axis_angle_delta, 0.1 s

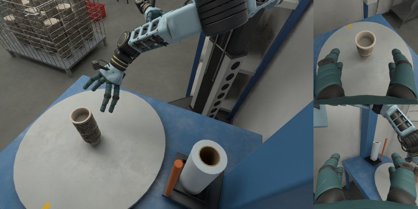R 288 -22 334, -7 100 -7, 99 8 11, 112, tips 19 -66 131, 19 66 131, -19 66 131, -19 -66 131. L 630 184 227, 69 22 -69, 30 -95 0, 112, tips 19 67 131, 19 -66 131, -19 -66 131, -19 66 131. Camera 595 633 694, -25 -57 -78, -93 38 2

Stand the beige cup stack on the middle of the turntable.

right position: 0.0 0.0 0.0; rotation: -0.75 -0.58 -0.32 0.1
left position: -2.2 -0.7 2.2; rotation: 0.09 0.86 0.51 0.4; thumb: 0.0 0.0 0.0; index: 0.0 -0.1 0.0; middle: 0.0 0.0 0.0; ring: 0.0 0.0 0.0
